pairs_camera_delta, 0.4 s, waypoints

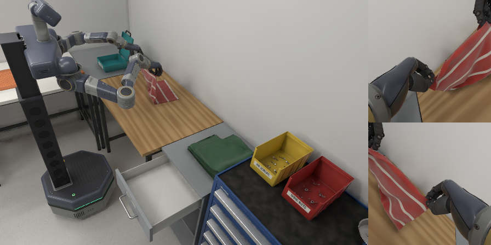R -191 -323 1666, 12 60 79, 62 -67 41, 0, tips 15 47 121, 22 59 126, 4 56 125, -12 51 122, -28 53 109. L -331 -463 1822, 22 70 68, -94 35 -6, 0, tips 17 -47 122, 23 -59 127, 4 -55 125, -12 -49 122, -28 -51 109. Base. Camera 1857, 8 -77 -63

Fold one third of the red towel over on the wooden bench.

R: position x=-42 y=+44 z=+3 rotation rx=-2.8 ry=-2.3 rz=+1.1 thumb thumb_x=+5 thumb_y=+29 thumb_z=-18 index index_x=-2 index_y=-24 index_z=-11 middle middle_x=+1 middle_y=-11 middle_z=-5 ring ring_x=+0 ring_y=+1 ring_z=+0 little little_x=+0 little_y=+1 little_z=+0 | L: position x=-42 y=+44 z=+2 rotation rx=-1.0 ry=-1.8 rz=+2.7 thumb thumb_x=+4 thumb_y=-31 thumb_z=-19 index index_x=-4 index_y=+26 index_z=-12 middle middle_x=+1 middle_y=+11 middle_z=-6 ring ring_x=+0 ring_y=-1 ring_z=+0 little little_x=+0 little_y=-1 little_z=+0 | base forward=+0 left=+1 turn_left=+0.0
